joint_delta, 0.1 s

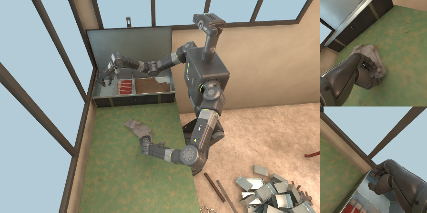R joints 51 16 -18 81 23 -85 7, 630 -210 1064, 7 1 -100, 99 14 7, 17, tips 15 31 124, 21 63 125, 4 63 125, -13 63 122, -27 65 110. L joints 58 54 -94 90 115 -40 -76, 383 206 818, 0 -5 -100, -6 100 -5, 30, tips 15 -24 125, 22 -68 126, 4 -69 125, -12 -69 122, -28 -70 109. Torso joints 394. Base. Camera 392 777 1933, -10 -63 -77, -99 16 0

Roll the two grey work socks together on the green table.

R501500500499500500500499t500500500i500500500m500501500r500500500l500500500 L500494494497490503510490t500495499i499508499m500504500r500505500l500505500 B500500500
